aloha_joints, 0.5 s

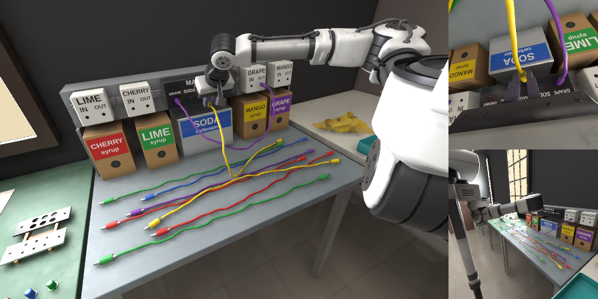R joints 55 101 -86 113 67 -70 64, 831 17 256, 64 0 -77, 0 100 0, 14. Torso joints 651. Base. Camera 184 253 499, 77 -34 -54, -43 -90 -5
[0.966, 1.767, -1.495, 1.971, 1.169, -1.220, 1.125, 0.13, 0.651, 0.000, 0.000, 0.000]

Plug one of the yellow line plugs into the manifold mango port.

[0.923, 1.761, -1.527, 1.861, 1.165, -1.183, 1.081, 0.00, 0.651, 0.000, 0.000, 0.000]
